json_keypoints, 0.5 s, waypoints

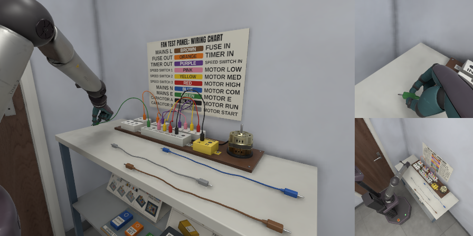R 544 299 57, -21 41 -89, 93 37 -5, 1, tips 15 36 124, 16 58 125, 6 45 64, -10 42 57, -22 41 52. Base. Camera 106 -543 302, 77 59 -25, 60 -80 0
{"arm": {"points": [568.9, 249.7, 163.7, 534.1, 295.3, 57.7, 553.4, 302.9, 56.7], "thumb": [15.1, 35.5, 124.1], "index": [15.8, 57.9, 125.3], "middle": [6.3, 44.8, 64.0], "ring": [-10.1, 42.1, 57.4], "little": [-21.7, 41.0, 51.9]}, "base": [0.0, 0.0, 0.000]}

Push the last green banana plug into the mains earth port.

{"arm": {"points": [580.6, 242.6, 215.6, 566.4, 221.5, 97.9, 586.0, 225.0, 96.6], "thumb": [17.1, 57.9, 115.2], "index": [19.8, 35.8, 115.2], "middle": [6.3, 44.6, 63.9], "ring": [-10.6, 42.6, 56.2], "little": [-21.4, 41.0, 51.8]}, "base": [-0.1, 0.1, 0.000]}
